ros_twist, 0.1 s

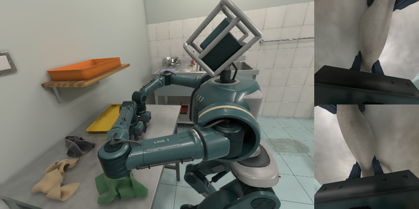R 449 -49 839, 9 1 -100, 100 -2 9, 30. L 449 70 839, 9 0 -100, -100 0 -9, 25. Base. Camera 121 606 1330, 28 -86 -42, -96 -26 -10

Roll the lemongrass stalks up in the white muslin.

right_twist: {linear: {x: -0.003, y: 0.001, z: 0.012}, angular: {x: -0.03, y: -0.31, z: -0.02}}
right_gripper: {position: 0.028}
left_twist: {linear: {x: -0.002, y: 0.001, z: 0.008}, angular: {x: -0.03, y: -0.33, z: 0.00}}
left_gripper: {position: 0.022}
cmd_vel: {linear: {x: 0.000, y: 0.000}, angular: {z: 0.00}}
